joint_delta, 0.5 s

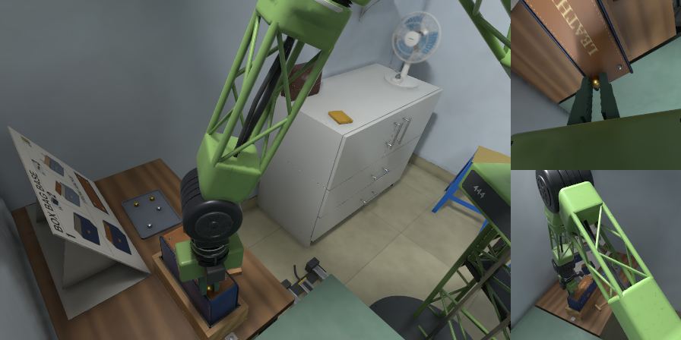R joints -7 52 109 -1 19 -98, 817 98 145, 0 0 -100, -96 -28 0, 14. Torso joints 816. Base. Camera 810 445 730, -13 -77 -62, -99 8 9

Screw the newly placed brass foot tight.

R500500497498505964486 B500500500
